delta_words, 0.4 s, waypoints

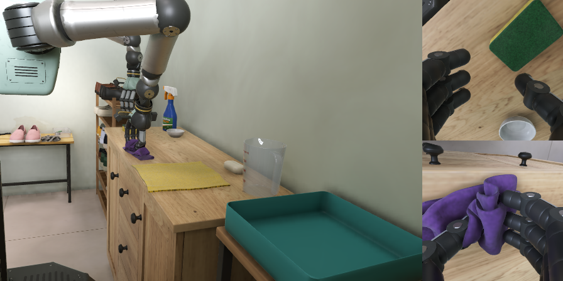R -260 309 1246, -23 90 37, -51 -43 74, 20, tips 0 -20 145, 23 17 147, 0 17 146, -23 17 146. L -350 234 1579, -1 100 -5, 28 5 96, 45, tips 0 32 145, 23 -30 146, 0 -30 147, -23 -30 147. Base. Camera 353, 2 22 98, 100 -7 0

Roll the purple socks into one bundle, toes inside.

R right 6 up 1 near 9 tipnear 6 tipright 4 open 9t500495500i500506500m500507500r500506500 L down 1 tipaway 0 open 1t500500500i500500500m500501500r500500500 B500500500
